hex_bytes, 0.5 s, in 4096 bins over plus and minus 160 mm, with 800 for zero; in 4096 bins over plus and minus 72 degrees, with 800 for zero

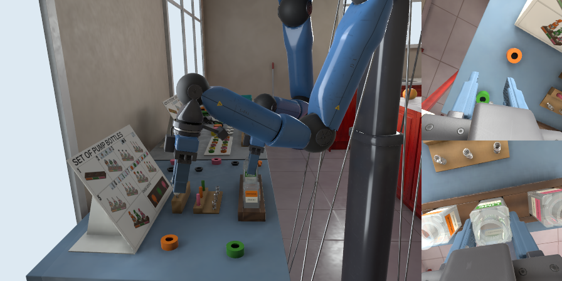R 124 381 1044, -21 98 2, 11 0 99, 51. L -89 290 706, -21 98 -3, -17 0 99, 40. Base. Camera 499, -1 26 97, 100 5 0

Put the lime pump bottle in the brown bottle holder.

7DC80C899800800800922800800800800800800923800800800
